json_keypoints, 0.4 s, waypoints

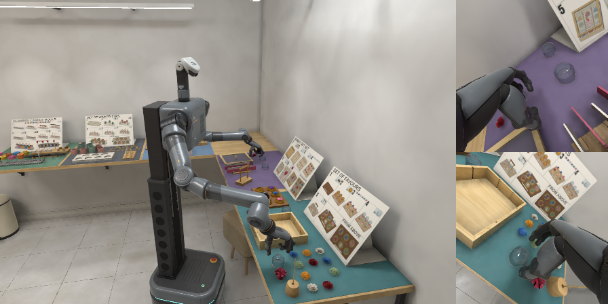R 615 -468 77, 0 -1 -100, 86 51 -1, 64, tips 17 6 124, 27 87 125, 6 87 125, -13 40 66. L 367 593 60, 0 0 -100, -91 -41 0, 22, tips 17 -20 108, 26 -72 109, 6 -44 74, -13 -40 66. Base. Camera 652 -1449 871, -23 91 -35, 97 24 -1
{"right": {"points": [615.8, -467.0, 197.1, 579.0, -489.5, 77.5, 651.5, -446.8, 76.8], "thumb": [17.1, 6.5, 123.6], "index": [27.2, 87.1, 124.7], "middle": [5.6, 87.1, 124.7], "ring": [-13.1, 39.9, 66.3]}, "left": {"points": [367.5, 593.0, 179.9, 348.3, 584.4, 59.9, 386.1, 601.5, 59.8], "thumb": [17.2, -19.9, 107.9], "index": [26.3, -72.3, 109.2], "middle": [5.6, -43.6, 74.5], "ring": [-13.1, -40.1, 66.4]}, "base": [0.0, 0.0, 0.000]}

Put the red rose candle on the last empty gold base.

{"right": {"points": [615.8, -466.9, 197.1, 578.8, -489.5, 77.5, 651.7, -446.7, 76.7], "thumb": [17.2, 6.2, 123.6], "index": [27.3, 87.0, 124.7], "middle": [5.6, 87.3, 124.8], "ring": [-13.3, 39.9, 66.4]}, "left": {"points": [350.2, 668.5, 177.4, 335.3, 652.3, 57.5, 362.4, 684.2, 57.2], "thumb": [17.7, -19.7, 107.3], "index": [26.1, -72.4, 109.2], "middle": [5.6, -43.9, 74.0], "ring": [-13.1, -40.1, 66.6]}}
